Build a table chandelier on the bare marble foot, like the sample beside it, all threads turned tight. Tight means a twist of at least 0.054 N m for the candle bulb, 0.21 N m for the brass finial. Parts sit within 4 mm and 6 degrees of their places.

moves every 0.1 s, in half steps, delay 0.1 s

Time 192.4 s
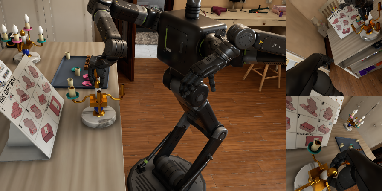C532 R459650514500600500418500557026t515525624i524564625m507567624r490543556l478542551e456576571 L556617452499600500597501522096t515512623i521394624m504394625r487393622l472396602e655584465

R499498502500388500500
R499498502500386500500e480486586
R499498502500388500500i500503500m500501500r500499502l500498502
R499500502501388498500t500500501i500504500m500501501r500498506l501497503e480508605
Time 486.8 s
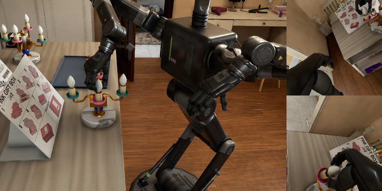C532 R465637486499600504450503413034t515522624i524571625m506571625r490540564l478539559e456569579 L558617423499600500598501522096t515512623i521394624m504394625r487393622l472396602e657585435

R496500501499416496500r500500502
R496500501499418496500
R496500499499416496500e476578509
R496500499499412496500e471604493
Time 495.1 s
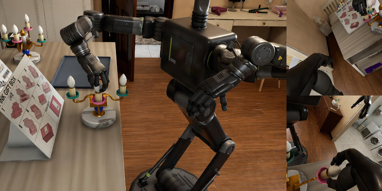C532 R464637486500600504591502459035t515522624i524571625m506572625r490541566l478539560e448599566 L558617423499600500598501522096t515512623i521394624m504394625r487393622l472396602e657586435

R500500500501422498500
R497498501500464500500
hold
hold
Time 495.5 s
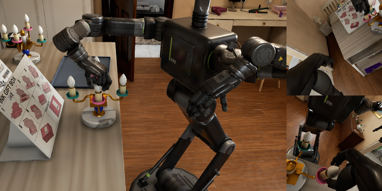C532 R464637486500600503600500493035t515522624i524571625m506572625r490541566l478539560e450598557 L558617422499600500598501522096t515512623i521394624m504394625r487393622l472396602e657586435

hold
hold
hold
R500498500
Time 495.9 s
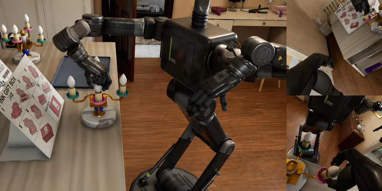C532 R464638486500600504600501493035t515522624i524571625m506572625r490541566l478539560e450598557 L558617423499600500598501522096t515512623i521394624m504394625r487393622l472396602e657586435

hold
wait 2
Rt500504500i500496500m500495500
Rt500509500
Rt500504500i500495500m500495500
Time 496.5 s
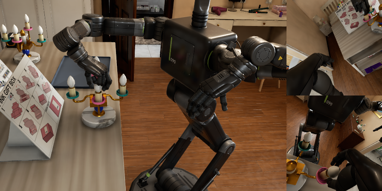C532 R464637486499600504600501493031t515524624i524569625m506570625r490541566l478539560e450598557 L558617423499600500598501522096t515512623i521394624m504394625r487393622l472396602e657586435

Rt500498500i500495500m500495500
Rt500503499i500498499m500498499
R499500502t501512497i499496499m500496498r500500498l501501498
R499500502t502521494i499495498m500494497r500500497
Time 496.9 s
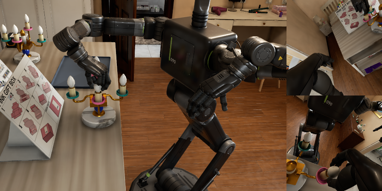C532 R464637486499600504600501492028t515524624i524566625m506566625r490541566l478539560e450598557 L558617423499600500598501522096t515512623i521394624m504394625r487393622l472396602e657586435

Rt502521494i499492498m500492497l501500497
R499498502500518500500t502519495m500491497r500500497l500500498
R499498502501558503500r500500497l500500498e492492552
R499500502501592504500i498491498l500500498
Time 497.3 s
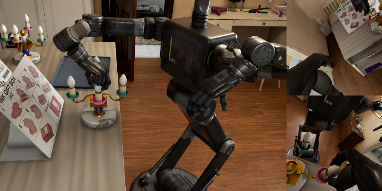C532 R464638486500600504599501485025t515527624i524567625m507567625r490541562l479540556e449598561 L558617422499600500598501522096t515512623i521394624m504394625r487393622l472396602e657586435

R499498504499608504500r500500497l501501498
R499498504497608503500e501478593
R499500502499608504500m499491497r500501497l500501498
R499500502499606504500e513450569
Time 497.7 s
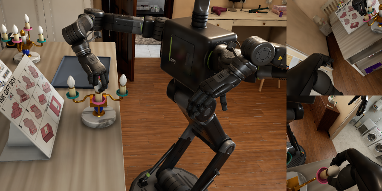C532 R464637486499600504564504423025t515527624i524567625m507567625r490541559l479540554e449594579 L558617423499600500598501522096t515512623i521394624m504394625r487393622l472396602e657586435

R499500502499600504500
R499498502499594504500t501518495r500501498l500501498e517438526
R498500499499588504500
R498500499499588504500
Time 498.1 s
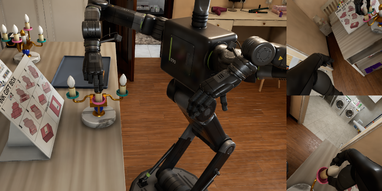C532 R465638486499600504502504400025t515527624i524567625m506567625r490542557l478541552e452582585 L558617423499600500598501522096t515512623i521394624m504394625r487393622l472396602e657585435

R498500499499590502500e514444471
R497500501499596502500
R497500501499602504500
R498500499501606504500e514456410
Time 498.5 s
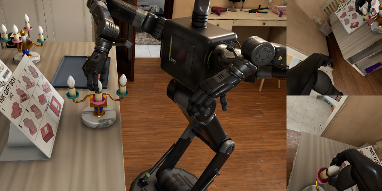C532 R465638486500600504443503418025t515527624i524567625m506567625r490542556l478542551e454573577 L558617423499600500598501522096t515512623i521394624m504394625r487393622l472396602e657586435

R498500499501608504500
R497500501499608504500e526466393
R497500501499598504500
R497500501499574502500
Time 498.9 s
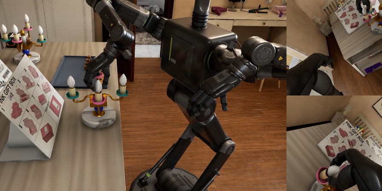C532 R465638486499600503403500477025t515527624i524567625m506567625r490542556l478542551e459566558 L558617423499600500598501522096t515512623i521394624m504394625r487393622l472396602e657586435

R497500501500550500500
R497500503500536500500
R499500504499534502500
R499500502501534503500e513496466
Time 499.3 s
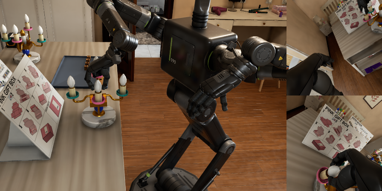C532 R464638486499600503401499512025t514527624i524567625m506567625r490542556l478542551e460566550 L558617423499600500598501522096t515512623i521394624m504394625r487393622l472396602e657586435

R499502502502536501500
R497502501500536500500
R499502502500534500500
R499500502500534500500t505518495r499501500
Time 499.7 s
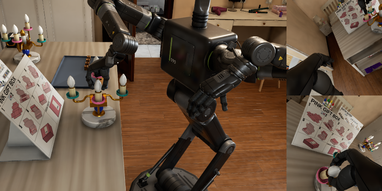C532 R464638486499600504406498535025t512527624i524566625m506567625r490542556l478542551e462566545 L558617423499600500598501522096t515512623i521394624m504394625r487393622l472396602e657586435

R499500502500532500500
R497500503500524500500
R499502502500516500500
R499500502500498500500t509518495
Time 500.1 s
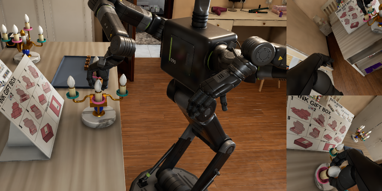C532 R464638486499600504415497552024t511527624i524565625m506568625r489543556l478542551e463567542 L558617423499600500598501522096t515512623i521394624m504394625r487393622l472396602e657586435

hold
hold
hold
Rt510519495
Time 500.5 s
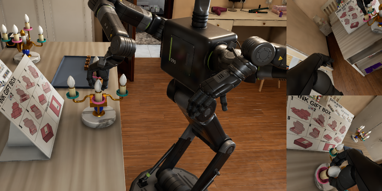C532 R465638486499600504413497550025t512527624i524566625m506568625r489543556l478542551e463567542 L558617423499600500598501522096t515512623i521394624m504394625r487393622l472396602e657586435

Rt508515496i499494498m500492497
Rt503506499i499498499m500497499
Rt499500500i500501500m500501500
Rt499499500i500501500
Rt500498500i500502500m500502500
Rt500498500i500502500m500502500
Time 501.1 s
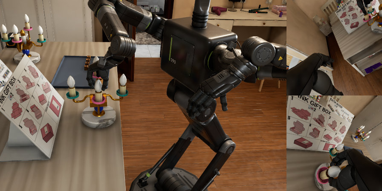C532 R465638486499600504413497550028t511525624i524567625m506569625r489543556l478542551e463567542 L558617423499600500598501522096t515512623i521394624m504394625r487393622l472396602e657586435

R497498501t501495500i500506500m500505500r500500501l500500501
Rt502490500i500511500m500510500r500499502l501498503
Rt503485500i500515500m500514500r500498506l501497504
Rt503483500i499517500m500516500r500499504l501498505
